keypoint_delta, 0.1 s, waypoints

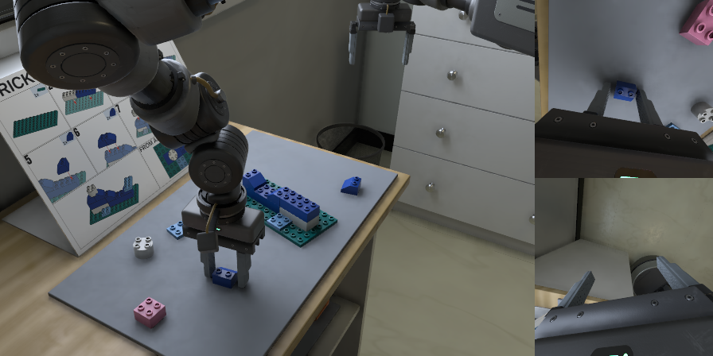R 255 512 1234, 0 100 0, 100 0 -2, 110. L -63 614 642, 0 100 0, -93 0 38, 46. Base. Camera 637, 0 56 83, 100 0 0

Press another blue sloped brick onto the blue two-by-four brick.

R500499500500501500500500500 L500500500542499483458499517 B500500500
